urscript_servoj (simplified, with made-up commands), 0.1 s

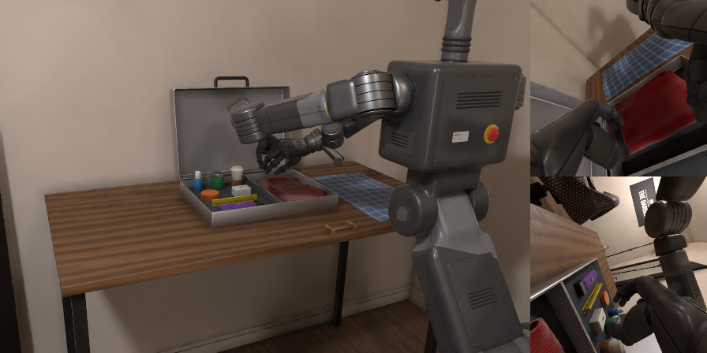R joints 85 -2 -117 84 -27 -11 81, 417 260 125, 48 47 -75, -29 88 37, 34, tips 15 22 124, 23 71 125, 7 71 125, -10 41 66, -21 39 59. L joints 67 36 -67 61 104 -72 -69, 554 207 102, 0 0 -100, -10 100 0, 34, tips 15 -23 124, 24 -71 125, 6 -71 125, -10 -40 67, -21 -39 60. Torso joints 355. Base. Camera -864 927 560, 85 -43 -30, -44 -90 4
right: servoj([1.4895, -0.0362, -2.0358, 1.4712, -0.4636, -0.1965, 1.4219])
right: rq_move(165)
right: set_thumb([0.015, 0.022, 0.124])
right: set_index([0.023, 0.071, 0.125])
right: set_middle([0.007, 0.071, 0.125])
right: set_ring([-0.010, 0.041, 0.066])
right: set_little([-0.021, 0.039, 0.059])
left: servoj([1.1727, 0.6361, -1.1741, 1.0677, 1.8111, -1.2649, -1.2048])
left: rq_move(166)
left: set_thumb([0.015, -0.023, 0.124])
left: set_index([0.024, -0.071, 0.125])
left: set_middle([0.006, -0.071, 0.125])
left: set_ring([-0.010, -0.040, 0.067])
left: set_little([-0.021, -0.039, 0.060])
set_torso([0.355])
set_base([0.000, 0.000, 0.0000])

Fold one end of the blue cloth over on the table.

right: servoj([1.3941, 0.0225, -1.9638, 1.5065, -0.4290, -0.3322, 1.1047])
right: rq_move(166)
right: set_thumb([0.015, 0.022, 0.125])
right: set_middle([0.006, 0.071, 0.125])
left: servoj([1.1708, 0.6350, -1.1744, 1.0650, 1.8110, -1.2636, -1.2074])
left: rq_move(165)
left: set_thumb([0.015, -0.022, 0.124])
left: set_index([0.024, -0.072, 0.126])
left: set_ring([-0.010, -0.039, 0.066])
left: set_little([-0.022, -0.039, 0.060])
set_torso([0.357])
